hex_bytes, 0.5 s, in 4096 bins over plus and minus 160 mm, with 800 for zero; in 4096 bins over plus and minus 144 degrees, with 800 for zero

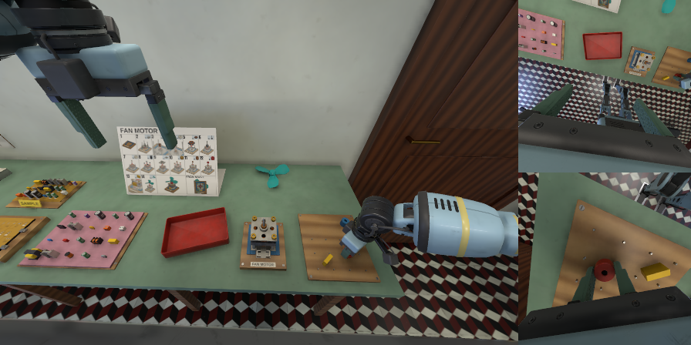R 300 580 253, 1 100 -1, -84 1 -55, 33. L -201 145 240, 0 100 0, 100 0 -3, 110. Base. Head 2 42. Camera 609, 0 67 74, 100 0 0

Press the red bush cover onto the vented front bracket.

6A498F50A8037FC6D4C95800800800800800800000800800800800800
